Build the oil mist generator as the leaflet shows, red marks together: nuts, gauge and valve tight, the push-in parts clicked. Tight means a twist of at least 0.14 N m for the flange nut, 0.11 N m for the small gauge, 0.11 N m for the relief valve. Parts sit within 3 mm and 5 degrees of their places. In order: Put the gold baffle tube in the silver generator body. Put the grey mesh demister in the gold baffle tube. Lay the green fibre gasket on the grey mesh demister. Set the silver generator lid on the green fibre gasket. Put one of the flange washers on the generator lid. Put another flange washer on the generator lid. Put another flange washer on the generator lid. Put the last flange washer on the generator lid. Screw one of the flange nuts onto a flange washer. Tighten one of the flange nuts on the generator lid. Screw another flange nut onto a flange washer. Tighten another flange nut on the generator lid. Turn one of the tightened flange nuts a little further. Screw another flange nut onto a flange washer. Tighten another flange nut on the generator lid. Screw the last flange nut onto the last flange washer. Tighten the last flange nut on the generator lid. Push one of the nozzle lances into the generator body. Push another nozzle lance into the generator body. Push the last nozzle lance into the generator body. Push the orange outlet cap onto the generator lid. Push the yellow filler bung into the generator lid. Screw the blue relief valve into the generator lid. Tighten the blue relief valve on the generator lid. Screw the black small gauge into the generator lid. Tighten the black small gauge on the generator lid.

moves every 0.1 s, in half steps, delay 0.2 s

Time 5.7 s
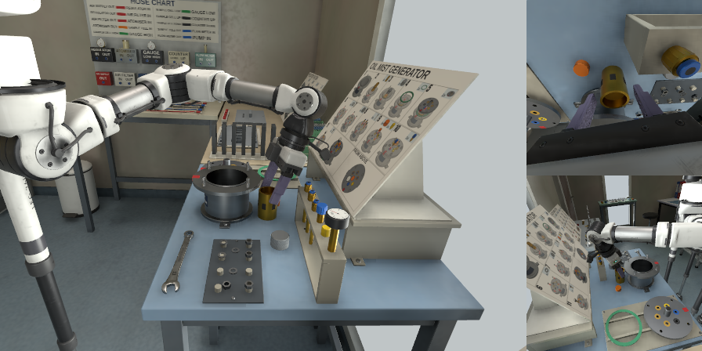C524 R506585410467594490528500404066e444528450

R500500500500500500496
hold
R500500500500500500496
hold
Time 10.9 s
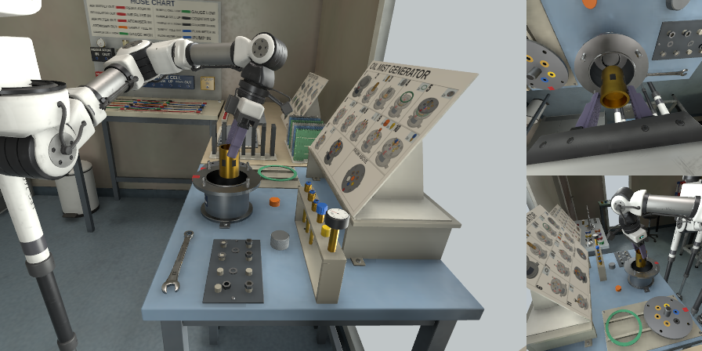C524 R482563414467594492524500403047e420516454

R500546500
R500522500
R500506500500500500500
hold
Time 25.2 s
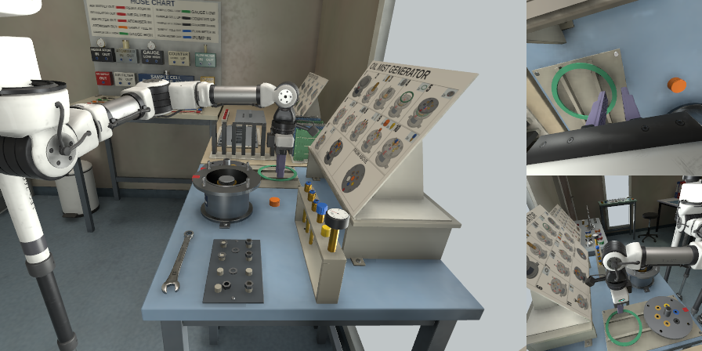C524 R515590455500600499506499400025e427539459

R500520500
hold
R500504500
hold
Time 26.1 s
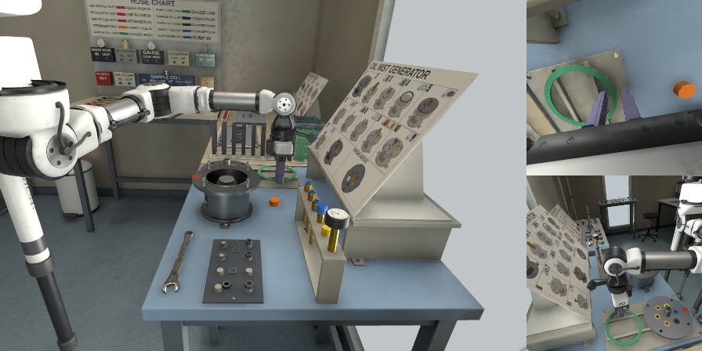C524 R515595455501600500506500400022e426541459

R500500500500500500497
hold
R500500500500500500497
hold
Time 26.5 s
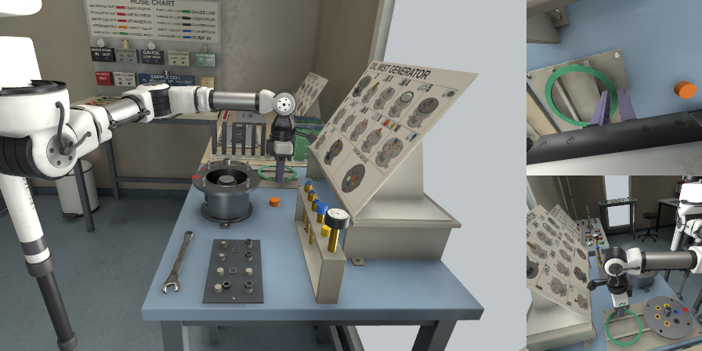C524 R515595455501600500506500400016e426541459

R500500500500500500497
hold
R500500500500500500497
hold
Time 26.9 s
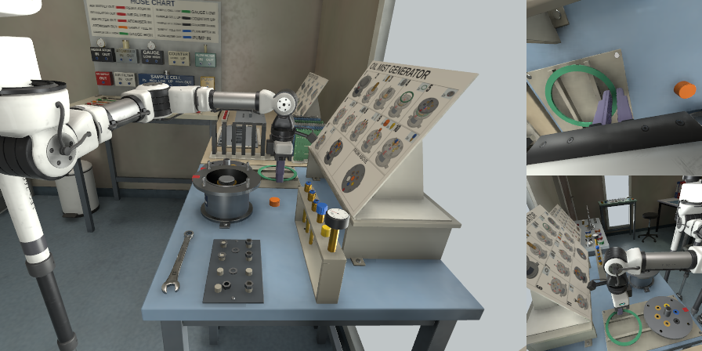C524 R515595455501600500506500400010e426541459

hold
hold
hold
R500476500
R500450498
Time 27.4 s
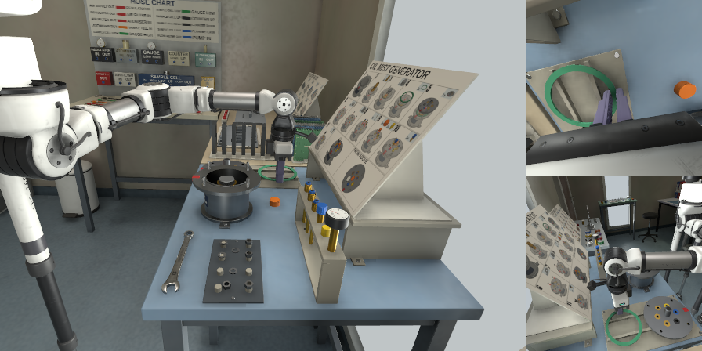C524 R515595455501600500506500400009e426541459

R496422494
R490408486
R477408465
R466422443
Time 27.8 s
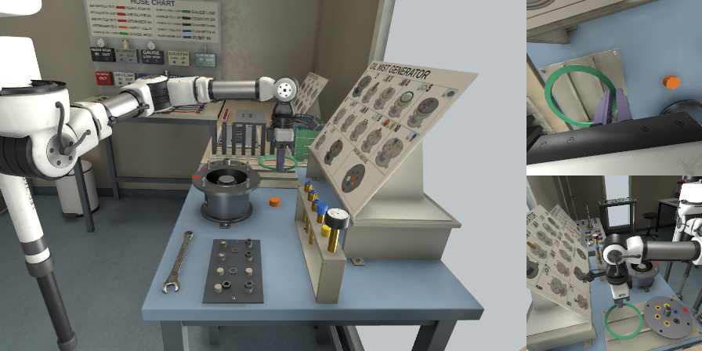C524 R515583455501600500506500400009e426537458

R455446424
R447468414
R443484408
R441490406
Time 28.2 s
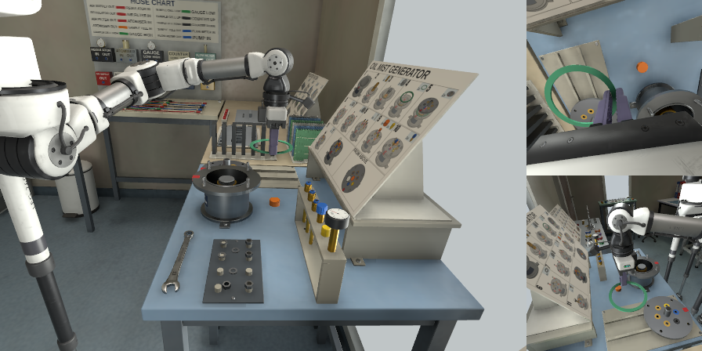C524 R507569442501600501506501400009e422528458

R443492404e476482499
R443490406e480480497
R441490406e486478496
R443492406
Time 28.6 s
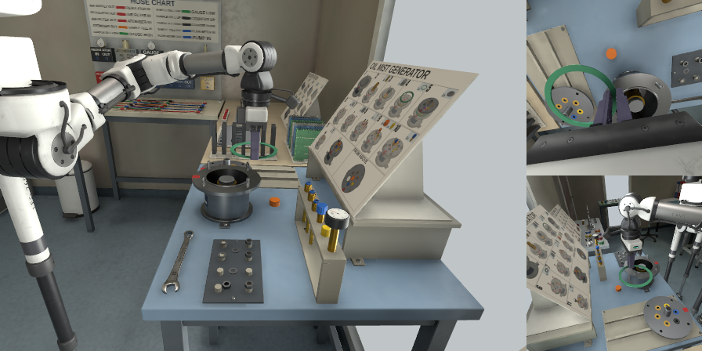C524 R495567422501600501506501400009e415525458

R449496414
R458502429
R474516455
R487528480
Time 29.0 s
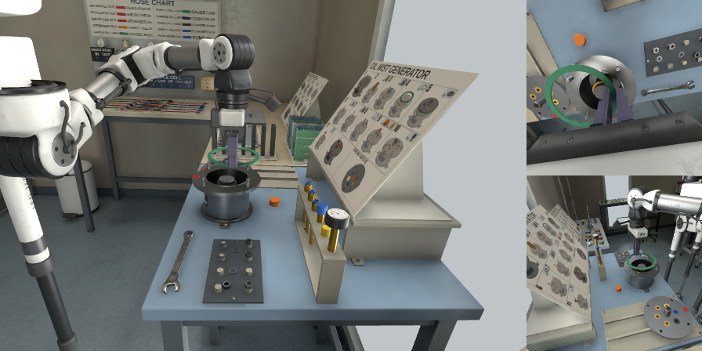C524 R484565404500600501506501400009e414520457

R496522494
hold
R500502498498500500500
hold
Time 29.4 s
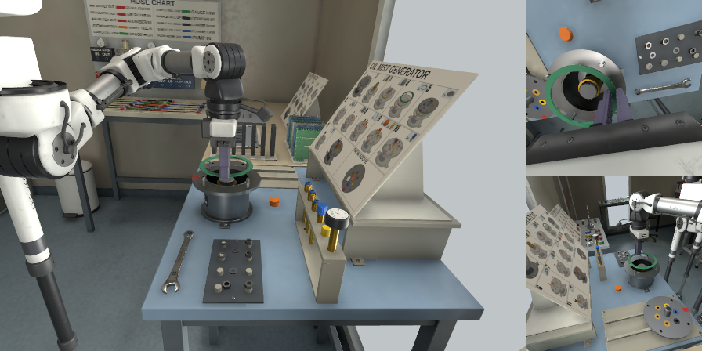C524 R481569399500600501506501400009e414521457

R500500500
hold
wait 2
R502510502
R504520502
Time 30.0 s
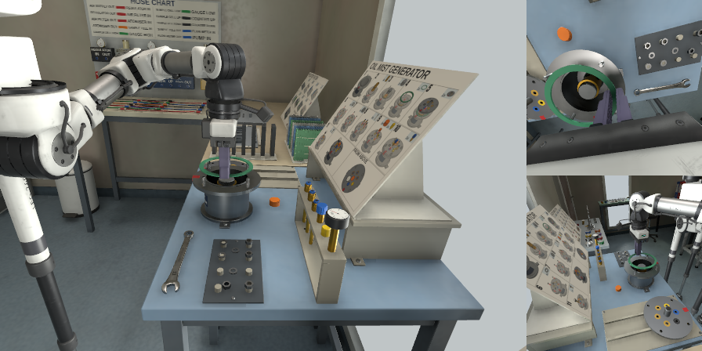C524 R481569399500600500506500400009e414521457

R502526502
R500524502
R500520500
R500514500
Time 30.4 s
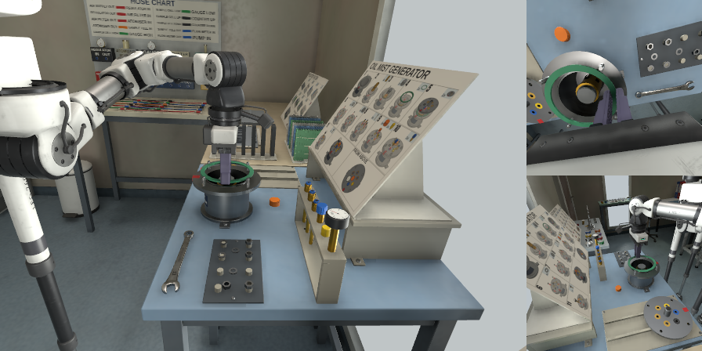C524 R482573400500600500506500400009e414523458

R500508500
hold
hold
hold
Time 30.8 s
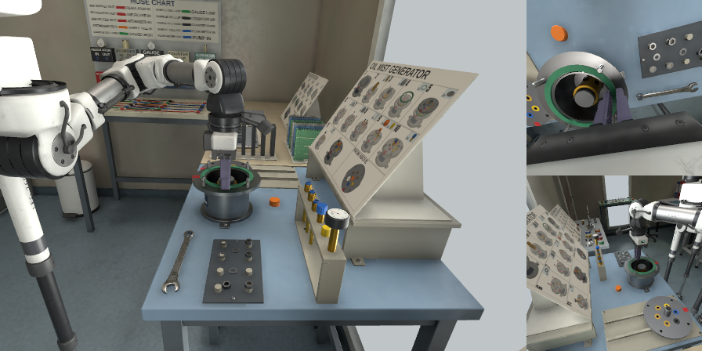C524 R482576400500600500506500400009e415525458

R500500500500500500506
hold
hold
hold
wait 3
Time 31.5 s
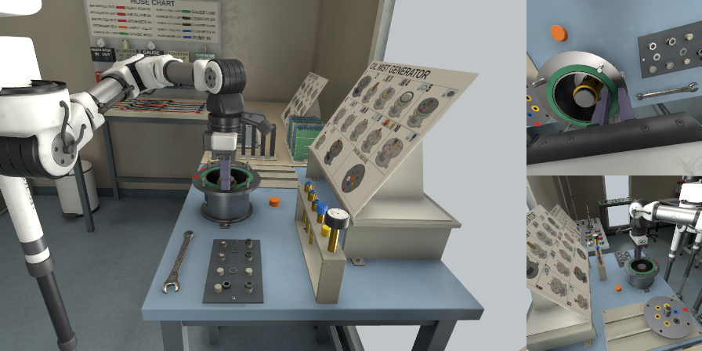C524 R482576400500600500506500400015e414525458

hold
R500486500
R500472502
R500468510
R497476524
